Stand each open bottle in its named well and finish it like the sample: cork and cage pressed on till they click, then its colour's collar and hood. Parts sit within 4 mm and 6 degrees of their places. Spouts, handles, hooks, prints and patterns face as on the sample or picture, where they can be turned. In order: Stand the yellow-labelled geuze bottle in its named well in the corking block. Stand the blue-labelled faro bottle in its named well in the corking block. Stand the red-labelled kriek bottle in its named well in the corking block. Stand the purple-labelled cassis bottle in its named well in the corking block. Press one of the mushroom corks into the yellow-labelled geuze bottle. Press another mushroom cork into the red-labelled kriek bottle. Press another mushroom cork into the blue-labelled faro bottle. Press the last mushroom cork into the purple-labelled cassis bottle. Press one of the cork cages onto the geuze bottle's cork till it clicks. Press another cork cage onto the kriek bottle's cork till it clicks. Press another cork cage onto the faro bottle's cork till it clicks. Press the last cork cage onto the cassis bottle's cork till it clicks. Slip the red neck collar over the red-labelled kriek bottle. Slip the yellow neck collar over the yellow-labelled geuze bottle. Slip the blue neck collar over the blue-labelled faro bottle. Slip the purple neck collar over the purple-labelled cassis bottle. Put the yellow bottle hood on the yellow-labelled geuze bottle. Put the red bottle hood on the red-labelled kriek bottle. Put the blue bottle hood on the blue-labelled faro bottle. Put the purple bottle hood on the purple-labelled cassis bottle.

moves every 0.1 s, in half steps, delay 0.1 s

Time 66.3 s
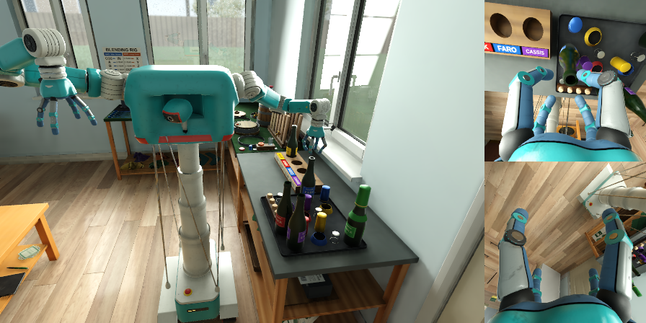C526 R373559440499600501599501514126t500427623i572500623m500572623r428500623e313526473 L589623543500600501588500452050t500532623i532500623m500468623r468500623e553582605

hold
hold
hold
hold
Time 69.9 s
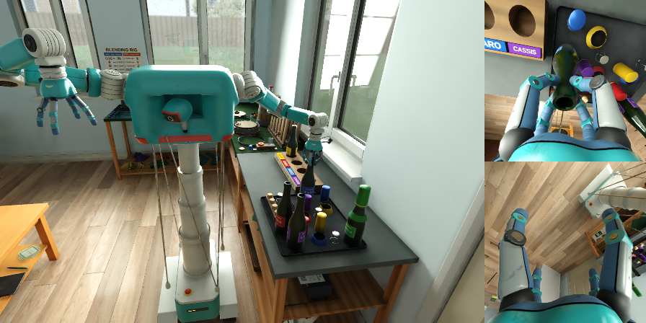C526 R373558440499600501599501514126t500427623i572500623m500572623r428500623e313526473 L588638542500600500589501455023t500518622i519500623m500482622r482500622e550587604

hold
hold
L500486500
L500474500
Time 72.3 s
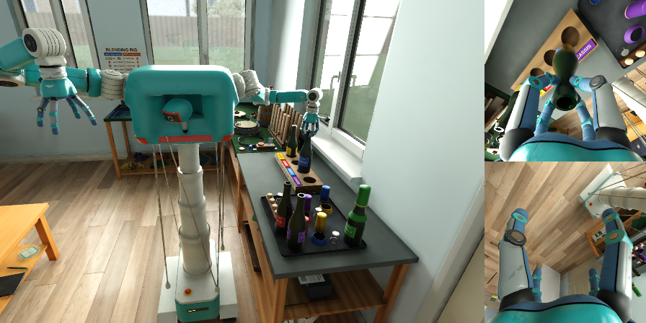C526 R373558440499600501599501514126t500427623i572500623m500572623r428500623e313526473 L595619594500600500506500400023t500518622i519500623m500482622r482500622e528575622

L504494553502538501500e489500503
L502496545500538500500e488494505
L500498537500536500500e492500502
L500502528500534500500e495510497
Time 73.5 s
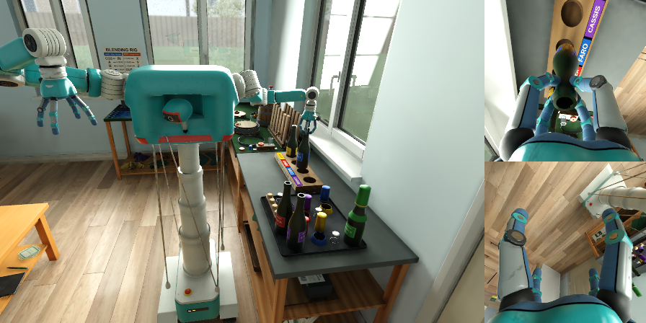C526 R373558440499600501599501514126t500427623i572500623m500572623r428500623e313526473 L596621608500600500459500409023t500518622i519500623m500482622r482500622e526577621

L511520485
L503522495
L498522499i466499476r533499476
L498520499
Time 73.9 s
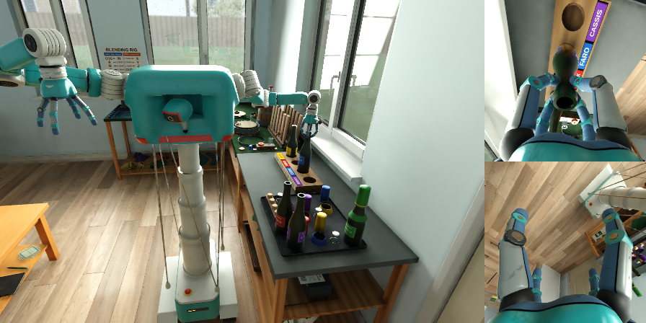C526 R373558440499600501599501514126t500427623i572500623m500572623r428500623e313526473 L598627606500600500458500409023t500518622i518500623m500482622r482500622e527579620

L498512499
hold
hold
hold
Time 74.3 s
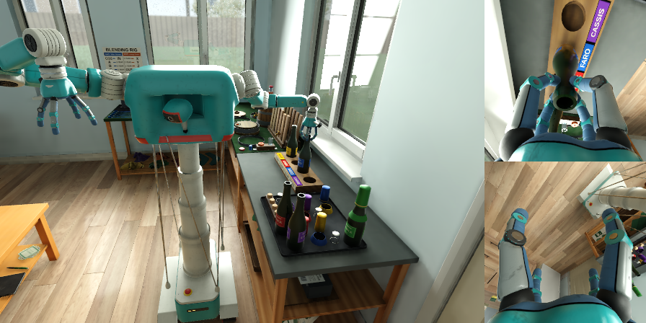C526 R373558440499600501599501514126t500427623i572500623m500572623r428500623e313526473 L598630605500600500458500409023t500518622i518500623m500482622r482500622e527580620

L500504500
L500514500i466499476r533499476
L499518502i466499476r533499476
L499516502i466499476r533499476e498516492
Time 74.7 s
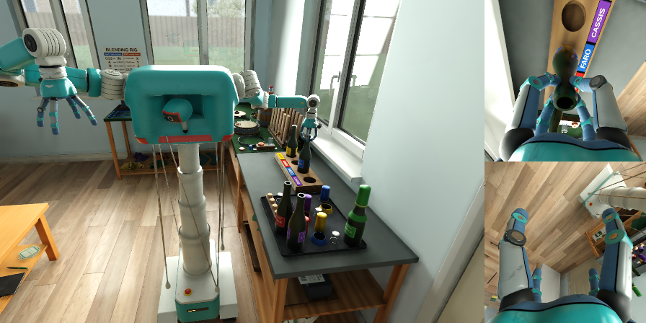C526 R373558440499600501599501514126t500427623i572500623m500572623r428500623e313526473 L598633605500600500458500409023t500518622i518500623m500482622r482500622e526581619

L500514500i466499476r533499476e498516492
L500516500t500481490i473499484m500527484r527499484
Lt500493497i490500496m500510496r510500496
Lt500501500i501500500m500499500r499500500
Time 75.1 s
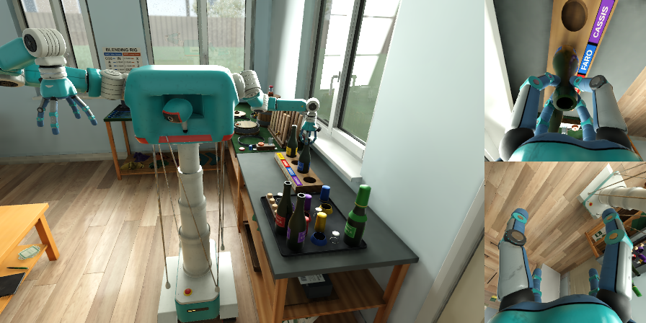C526 R373558440499600501599500514126t500427623i572500623m500572623r428500623e313526473 L598636606500600500458500409024t500518623i519500623m500482623r482500623e526583618

L500506500t500502500i502500500m500498500r498500500
Lt500503500i503500500m500497500r497500500
hold
hold
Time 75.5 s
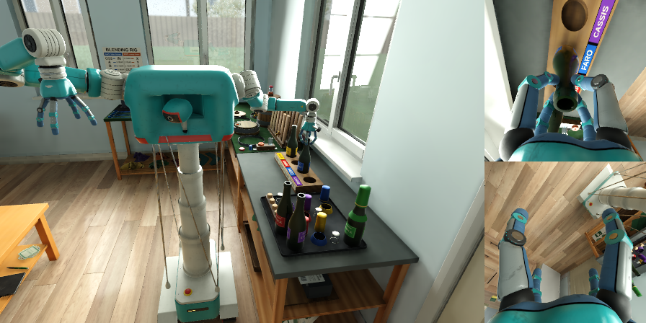C526 R373558440499600501599501514126t500427623i572500623m500572623r428500623e313526473 L598637606500600500458500409030t500522623i521500623m500479623r478500623e526584618

hold
L500498500t500503500i504500500m500496500r497500500
Lt500504500m500496500r496500499
Lt500503500m500496500r496500499
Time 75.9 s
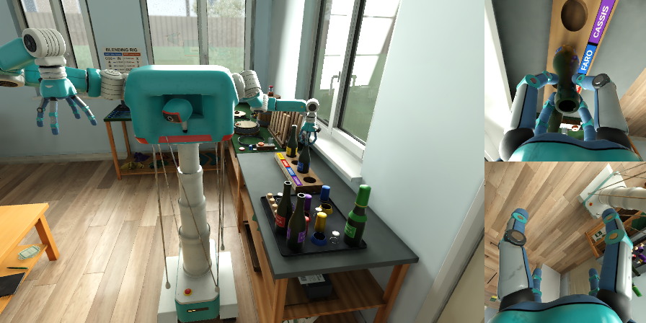C526 R373558440499600501599501514126t500427623i572500623m500572623r428500623e313526473 L598637605500600500458500409034t500524623i524500623m500477623r476500623e526584618

Li502500500r498500500
Lt500504500i504500500m500496500r496500500
L500496500r497500501
L500494500m500497500
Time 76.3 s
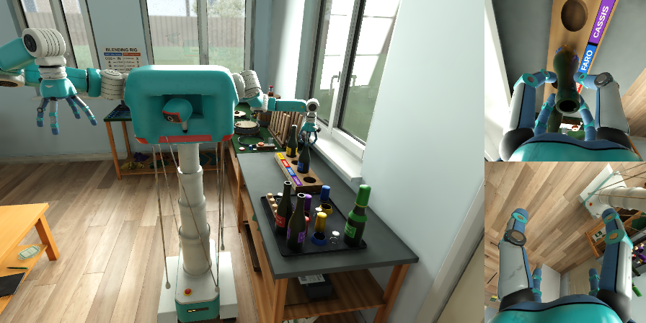C526 R373558440499600501599501514126t500427623i572500623m500572623r428500623e313526473 L598637605500600500458500409042t500528623i527500623m500473623r472500623e526584618

L500490500t500501500
L500482500t500503500i503500500m500496500r497500500
L500468500i503500500m500497500
L502454501t500502500
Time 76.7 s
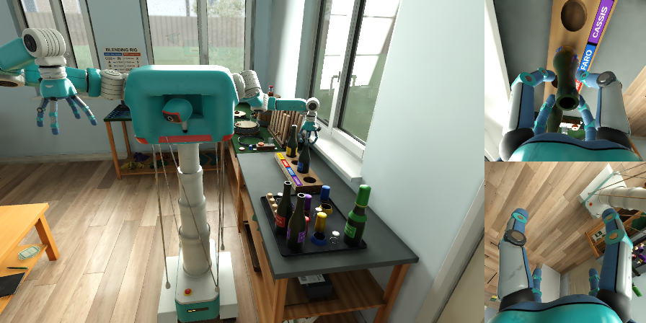C526 R373558440499600501599501514126t500427623i572500623m500572623r428500623e313526473 L598634605500600500458500409049t500531623i530500623m500469623r470500623e526582619

L500442500
L498436496
L491446479500496500500e501488505
L485462454500490500500e501504498
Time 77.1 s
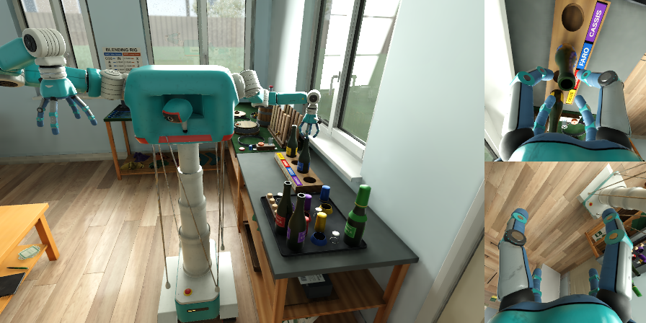C526 R373558440499600501599501514126t500427623i572500623m500572623r428500623e313526473 L598622605500600500459500409051t500532623i532500623m500468623r468500623e527577621

L473476430500484500500e499516493
L467486412500482500500e502524488
L465496404500480500500e510530483
L464502401500480500500e515534478
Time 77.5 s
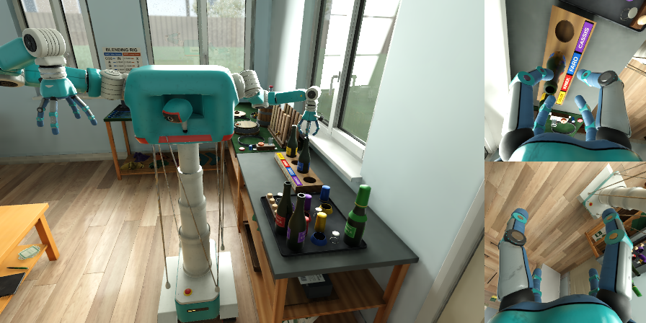C526 R373558440499600500599501514126t500427623i572500623m500572623r428500623e313526473 L591617588500600500470501405051t500532623i532500623m500468623r468500623e528581618

L465504400500480500500e523522481
L467506401500478500500e531510483
L467508401500478500500e538504485
L466506402498480499500e548498481
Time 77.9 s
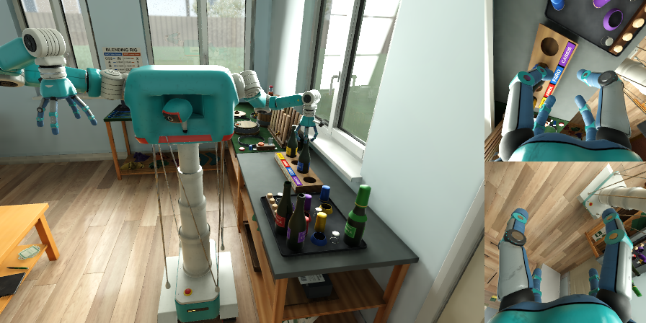C526 R373558440499600500599501514126t500427623i572500623m500572623r428500623e313526473 L584619566501600501485501401051t500532623i532500623m500468623r468500623e535585614

L466504402497480501500e557490477
L464502401499478502500e567486471
L464500401500478500500e580474465
L464498401498478499500e584476454
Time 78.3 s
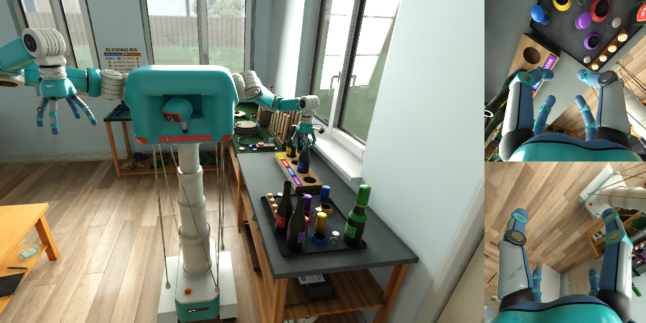C526 R373558440499600500599500514126t500427623i572500623m500572623r428500623e313526473 L576620544500600501500501400051t500532623i532500623m500468623r468500623e550581608

L463498403498478499500e588470439
L463496403500480500500e592462428
L461496402500480500500e591460414
L460496404497478501500e577470401
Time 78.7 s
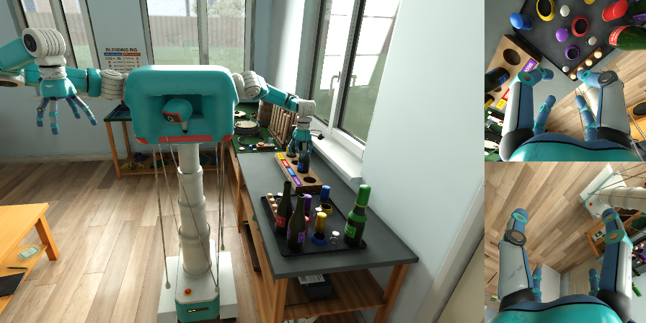C526 R373558440499600500599500514126t500427623i572500623m500572623r428500623e313526473 L567620523501600501515501401051t500532623i532500623m500468623r468500623e570573592

L460498404497478501500
L460500404500478500500
L459502403500478500500
L458504405499480502500e528504382
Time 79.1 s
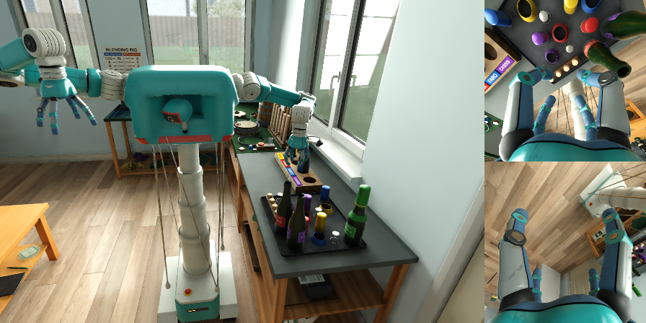C526 R373558440499600500599501514126t500427623i572500623m500572623r428500623e313526473 L558620501501600501531501405051t500532623i532500623m500468623r468500623e581573566

L461506415497480501500e514508395
L466506430498480499500
L476510454500484500500
L486512476499490502500
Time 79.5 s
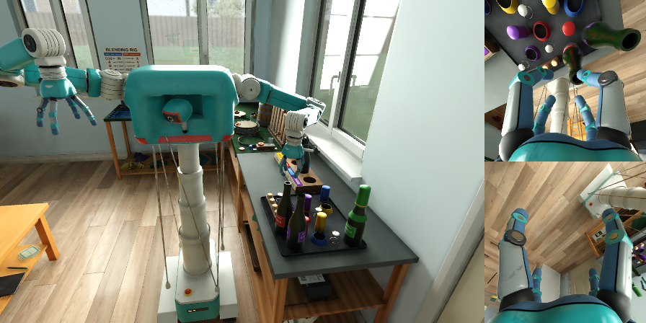C526 R373558440499600500599501514126t500427623i572500623m500572623r428500623e313526473 L551622484500600501545500411051t500532623i532500623m500468623r468500623e582577547

L496506491497494501500
L498500499
hold
hold
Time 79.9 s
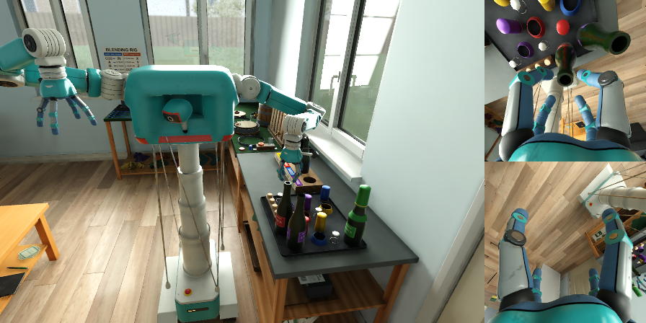C526 R373558440499600501599501514126t500427623i572500623m500572623r428500623e313526473 L550623482500600500549500413051t500532623i532500623m500468623r468500623e582579546

hold
hold
L501498503
hold
hold
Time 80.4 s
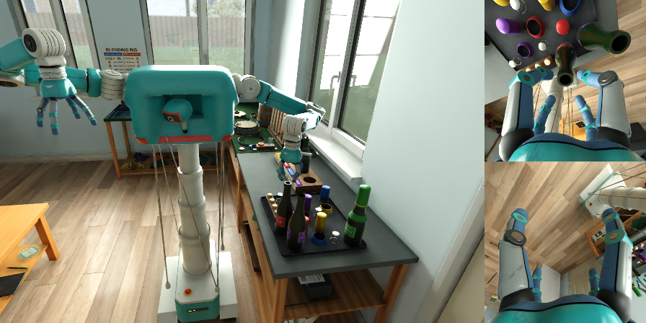C526 R373558440499600501599501514126t500427623i572500623m500572623r428500623e313526473 L550624482500600500549500413051t500532623i532500623m500468623r468500623e582579547

hold
L499514502t500499500i498500500m500501500r502500500
L499532502t500492498i489500497m500511497r512500497
L499544502t500497500i497500500m500503500r503500500
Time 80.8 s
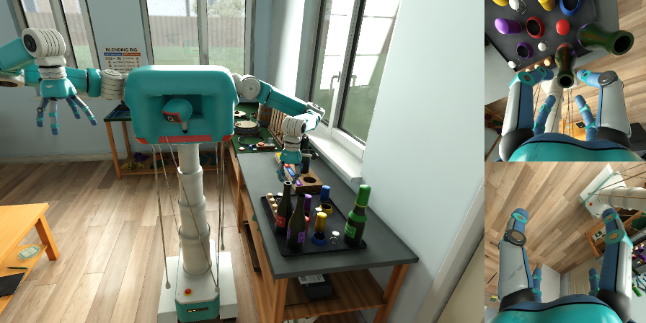C526 R373558440499600501599500514126t500427623i572500623m500572623r428500623e313526473 L550627482500600500549500413047t500530623i529500623m500470623r471500623e581580547

L499548502t500494498i491500497m500509497r509500497
L499542502t500486495i480500492m500519492r519500492
L499530502t500498500i497500500m500503500r503500500
L499516502t500505502i507500503m500493503r493500503
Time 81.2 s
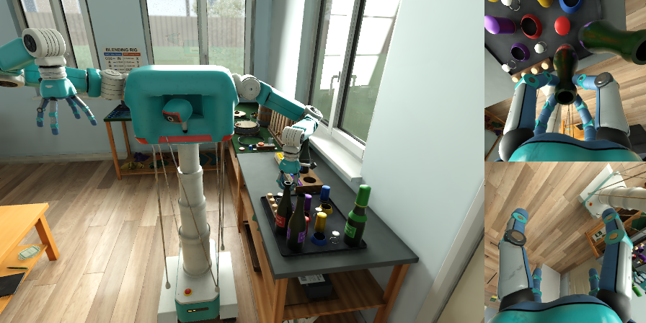C526 R373558440499600501599500514126t500427623i572500623m500572623r428500623e313526473 L549636482500600500549500413028t500521620i520500620m500481619r480500620e579584548

Lt500502502i501500502m500498503r498500502
Lt500489496i484500493m500515494r515500493
Lt500478490i470500484m500529484r529500484
Lt500501502i504500502m500496502r496500502
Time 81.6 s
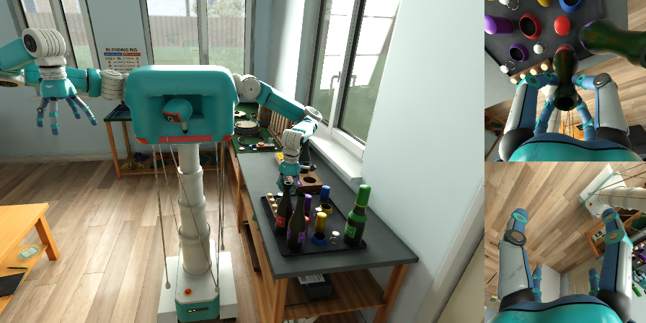C526 R373558440499600501599501514126t500427623i572500623m500572623r428500623e313526473 L549638482500600500549500413025t500520621i519500621m500482620r481500620e579585549

Lt500497499i493500498m500506498r507500498
Lt500488494i480500489m500520490r520500490
Lt500479487i469500479m500531479r531500479
Lt500480488m500529480r530500480
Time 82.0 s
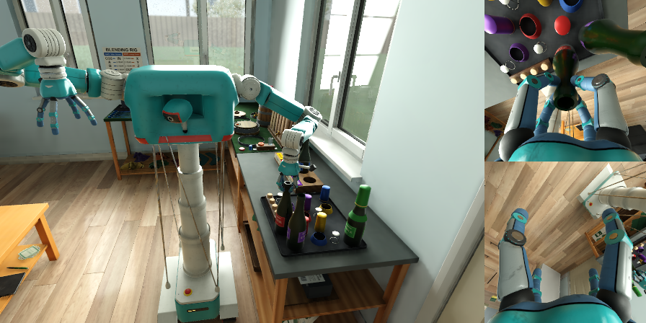C526 R373558440499600501599501514126t500427623i572500623m500572623r428500623e313526473 L549638482500600500549500413024t500519621i518500621m500483621r481500621e579585549

Lm500528481
Lt500481489i471500481
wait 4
L500492500
hold
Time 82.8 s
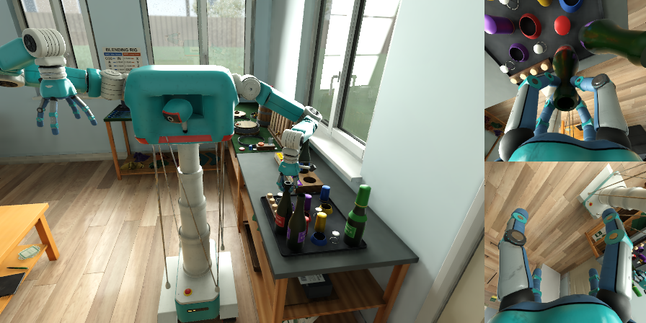C526 R373558440499600501599501514126t500427623i572500623m500572623r428500623e313526473 L549638482500600500549500413024t500519621i518500621m500483621r481500621e579585548

hold
hold
L499476502
L499456502
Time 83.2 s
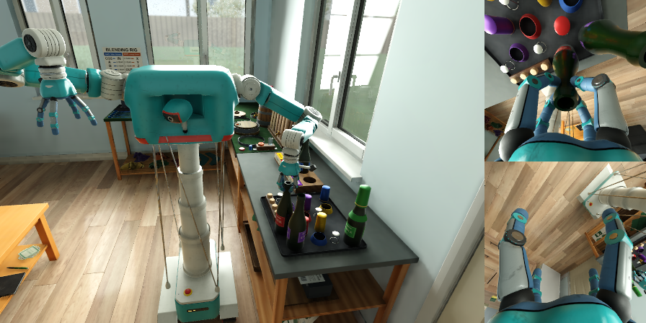C526 R373558440499600501599501514126t500427623i572500623m500572623r428500623e313526473 L549637482500600500549500413024t500519621i518500621m500483621r481500621e579584548

L498438499
L499426502500502500500
L504426514500504500500e522444501
L511438529500506500500e523430520
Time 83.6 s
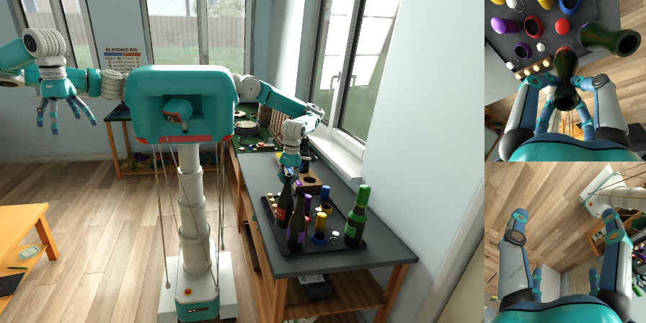C526 R373558440499600501599501514126t500427623i572500623m500572623r428500623e313526473 L550624482500600500548500412024t500519621i518500621m500483621r481500621e583576547

L522456554502506501500e518428557
L530470577502506501500e507440589
L534482591500506500500e486482609
L535490596500504500500e468512620
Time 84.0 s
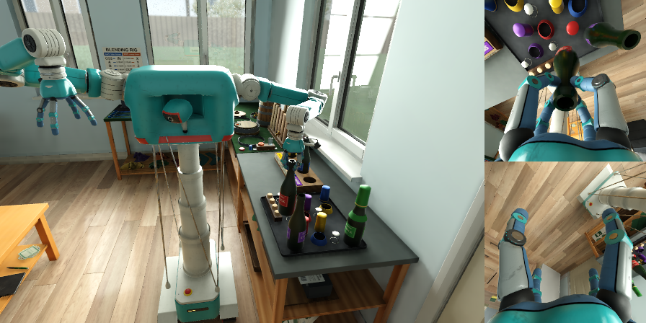C526 R373558440499600501599501514126t500427623i572500623m500572623r428500623e313526473 L555616495500600500543500410023t500519621i518500621m500483621r481500621e584565565

L536490599500504500500e456512625
L538486602500506500500
L537480604501506498500
L532476606501504498500
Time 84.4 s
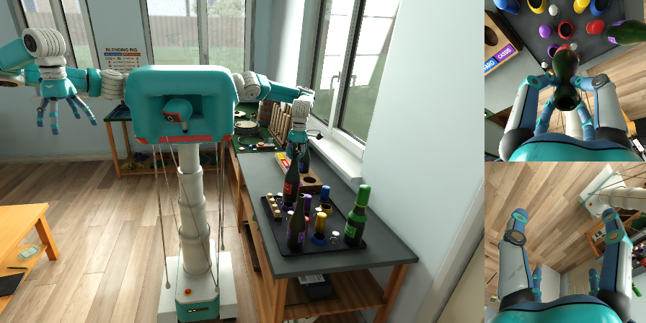C526 R373558440499600501599501514126t500427623i572500623m500572623r428500623e313526473 L563615517499600500540500408023t500519621i518500621m500483621r482500621e572567592

L530472605501504498500
L527470605500506500500
L523472605500506500500e403510578
L517478607501506498500e398514566
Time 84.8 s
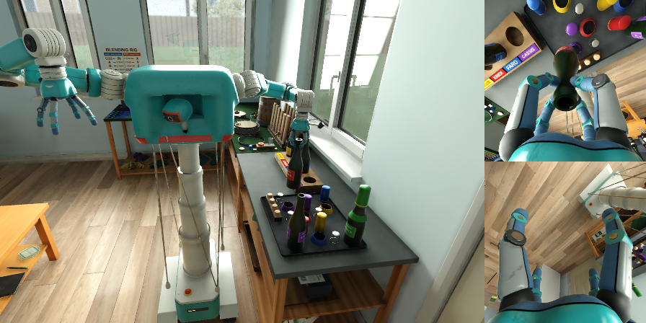C526 R373558440499600501599501514126t500427623i572500623m500572623r428500623e313526473 L569610540500600500536500407023t500519621i518500621m500483621r482500621e552567613

L508486608502506501500e395504560
L502492609502506501500e391514546
L494498607500506500500e386536530
L489504609500506500500e387542516
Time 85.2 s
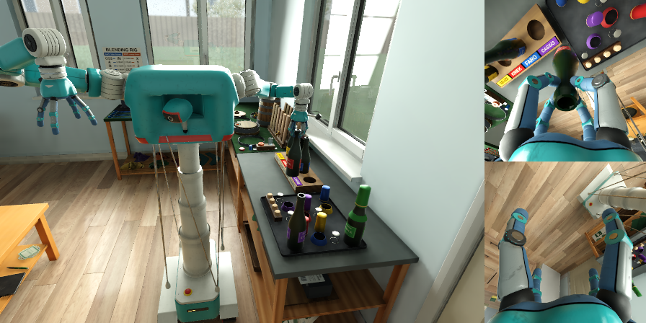C526 R373558440499600501599501514126t500427623i572500623m500572623r428500623e313526473 L571608564500600500532500405023t500519621i518500621m500483621r482500621e527571623

L484510608502506501500e393538506
L481516606502506501500e403530497
L487516603500506500500e416522494
L497516606500508500500e438514492
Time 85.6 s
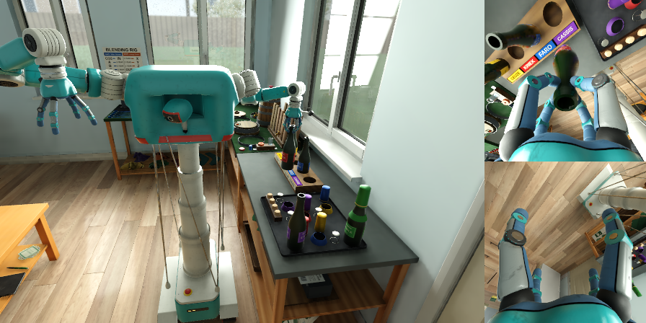C526 R373558440499600501599501514126t500427623i572500623m500572623r428500623e313526473 L568612588500600500529500404023t500519621i518500621m500483621r482500621e505578623

L511514605e468506496
L527512603502506501500e493500501
L543510598503508499500e518492505
L556508592501508498500e539486508
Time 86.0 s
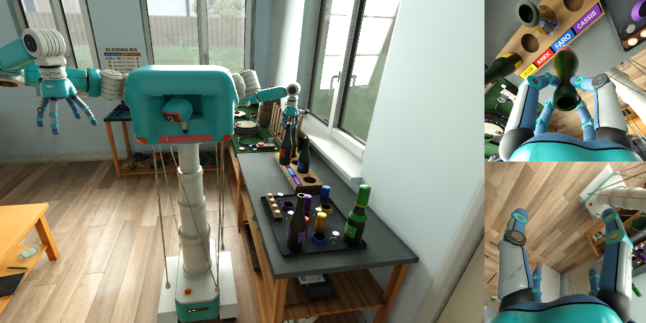C526 R373558440499600501599501514126t500427623i572500623m500572623r428500623e313526473 L572616611500600500524500403023t500519621i518500621m500483621r482500621e503578623

L562506581500506500500t500482490i471500480r529500480e552484509
L564504573500506500500e559482506
L558502560501506498500
L546502549501506498500e548494497
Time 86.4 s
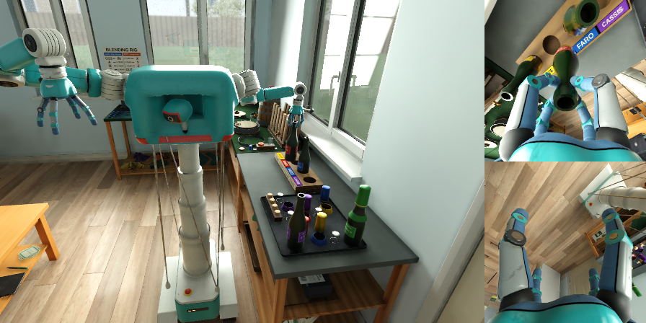C526 R373558440499600500599500514126t500427623i572500623m500572623r428500623e313526473 L585619629500600499519500402024t500519621i518500621m500483621r482500621e515575624

L530504533e534510492
L515506518502504501500e521514491
L506504506
hold
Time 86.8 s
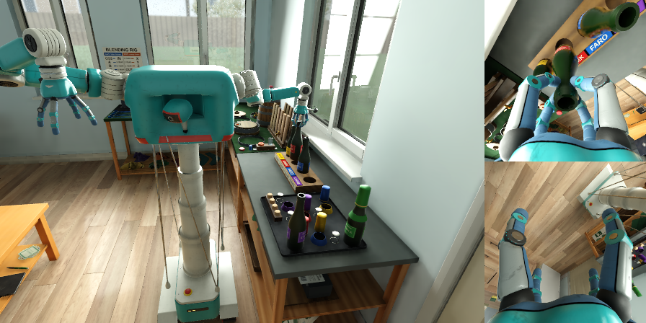C526 R373558440499600501599501514126t500427623i572500623m500572623r428500623e313526473 L591621635500600500516500401023t500519621i518500621m500483621r482500621e520577622

L500494500501500498500
hold
hold
L507500495498498499500
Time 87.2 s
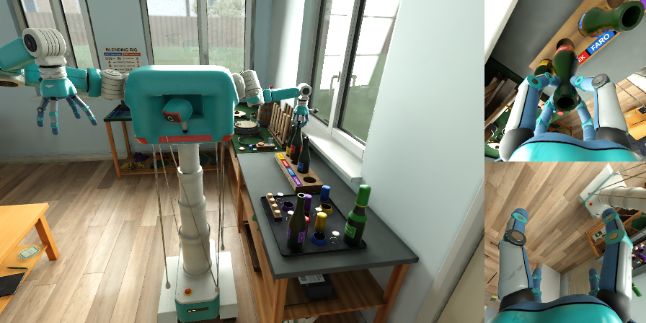C526 R373558440499600500599501514126t500427623i572500623m500572623r428500623e313526473 L591621635500600500516500401023t500519621i518500621m500483621r482500621e520577622

L518510489497498498500
L517518491
L506522497
L498524499
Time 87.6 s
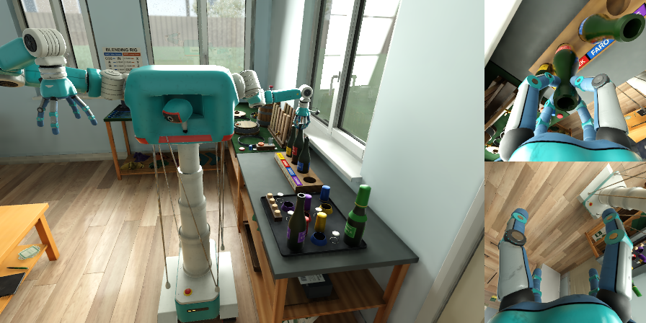C526 R373558440499600501599501514126t500427623i572500623m500572623r428500623e313526473 L594625634501600499517499401023t500519621i518500621m500483621r482500621e522579621

L498524499
L498514499
hold
hold
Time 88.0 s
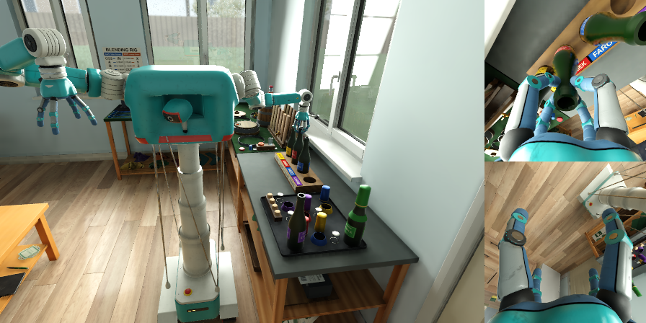C526 R373558440499600501599501514126t500427623i572500623m500572623r428500623e313526473 L594630634501600499517499401023t500519621i518500621m500483621r482500621e522581620

hold
L500504500
L500514500
L500518500e500516491
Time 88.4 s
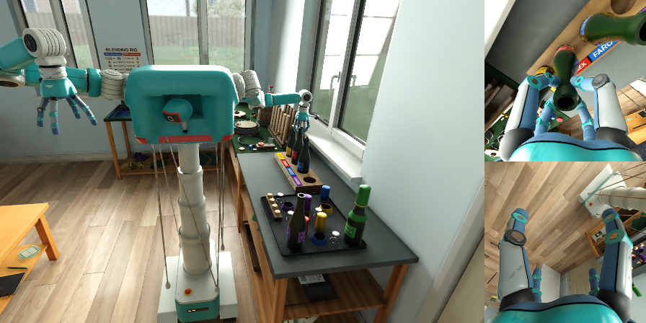C526 R373558440499600500599501514126t500427623i572500623m500572623r428500623e313526473 L594632634501600499517499401023t500519621i518500621m500483621r482500621e522581620

L500516500
L498514499
L498516499t500486493i477500486m500522487r523500486
L500508500t500495498i491500496m500508496r509500496
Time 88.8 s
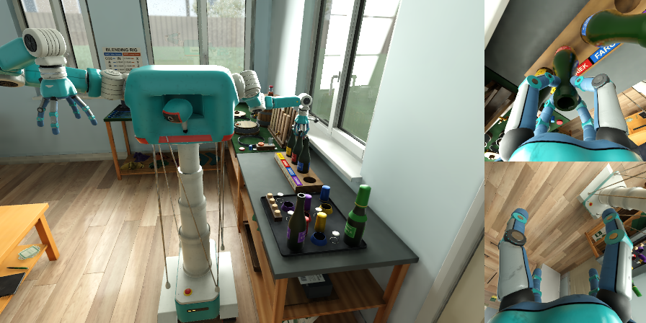C526 R373558440499600500599501514126t500427623i572500623m500572623r428500623e313526473 L594636634501600499517499401023t500519621i518500621m500483621r482500621e522584619

Lt500501500i501500500m500499500r499500500
Lt500502500i502500500m500498500r498500500
Lt500502500i502500500m500498500
hold
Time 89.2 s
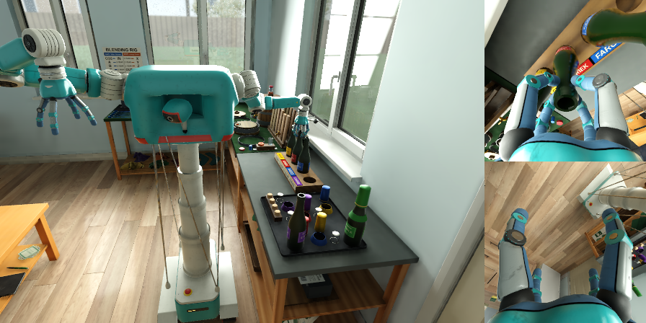C526 R373558440499600501599500514126t500427623i572500623m500572623r428500623e313526473 L594636634501600499517499401028t500522621i520500621m500480621r479500621e522584619

Lt500504500i505500500m500496500r496500500
Lt500506501i507500501m500493501r493500501
L500496500i507500502m500492502r492500502
L500490500t500504502
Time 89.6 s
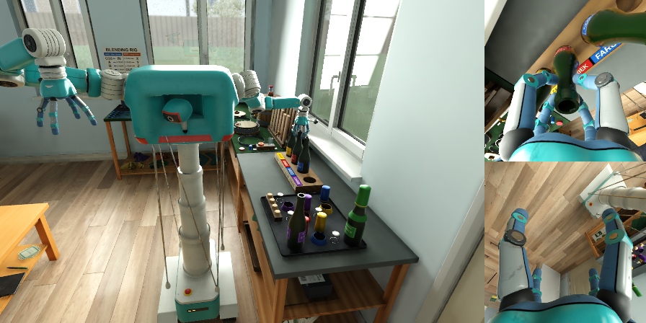C526 R373558440499600501599501514126t500427623i572500623m500572623r428500623e313526473 L594637634501600499517499401038t500526622i525500622m500476622r474500622e522584619

L500480500t500505501i506500501m500494501r495500501
L500466500
L500450500m500496500
L500438500m500498500
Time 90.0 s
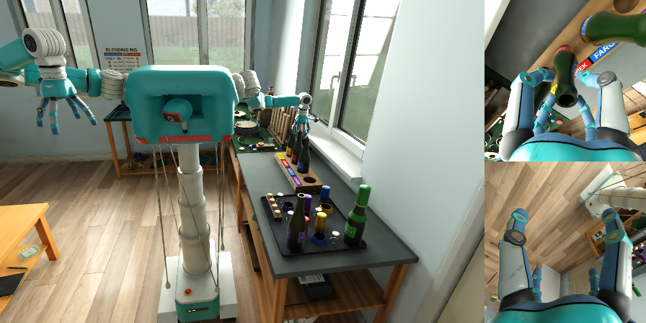C526 R373558440499600501599501514126t500427623i572500623m500572623r428500623e313526473 L594632634501600499517499401049t500532623i531500623m500469623r469500623e522581620

L499436495e500480509
L494446471500496500500
L487464442500494500500
L480478417500492500500
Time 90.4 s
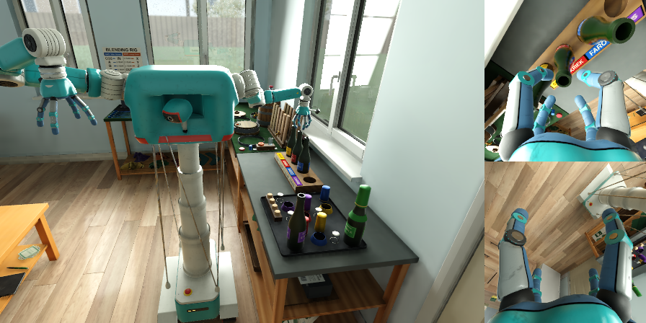C526 R373558440499600500599501514126t500427623i572500623m500572623r428500623e313526473 L593620629501600499519499402051t500532623i532500623m500468623r468500623e520578622

L479488400500488500500e486532488
L479494391500486500500e495540481
L480496390500488500500e503538479
L479498391499488502500e508530482
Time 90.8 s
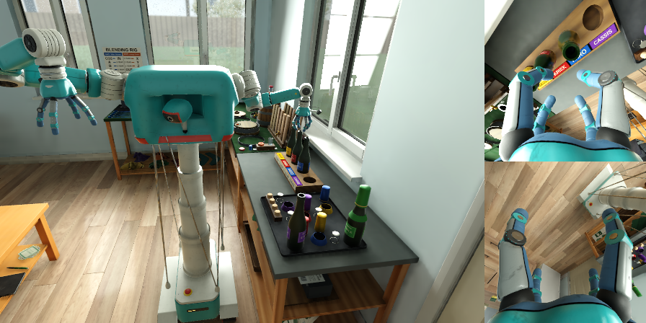C526 R373558440499600501599501514126t500427623i572500623m500572623r428500623e313526473 L588617607502600500527499404051t500532623i532500623m500468623r468500623e519586618

L480498394499488502500e514512492
L480498394500486500500e522494498
L481498392500486500500e531492499
L481498392497488501500e541488496
